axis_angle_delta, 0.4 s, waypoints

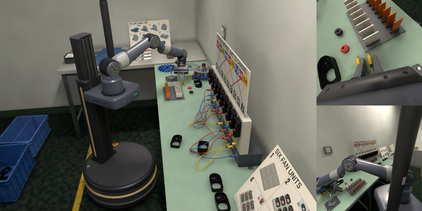R 307 484 18, 25 -58 -77, -92 -39 0, 23. Base. Camera 1310 -1245 956, -50 71 -49, 83 55 -6

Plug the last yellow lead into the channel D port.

position: 0.0 0.0 -0.4; rotation: 0.25 0.37 0.89 0.5; gripper: 0.0
base: 0.0 0.0 0.0
